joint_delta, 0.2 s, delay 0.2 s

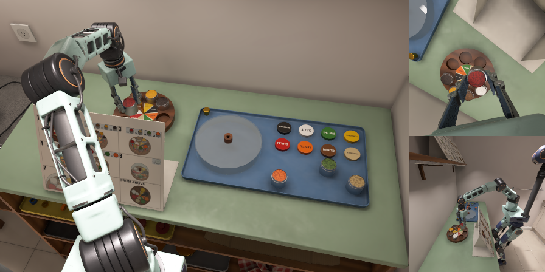R joints -39 54 -30 69 26 63 -43, 605 234 149, 0 -1 -100, -77 64 -1, 48. Torso joints 395. Base. Camera -165 -257 1043, 59 18 -79, 22 -97 -6

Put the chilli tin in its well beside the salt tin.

R484582499404529511533490 B500500500
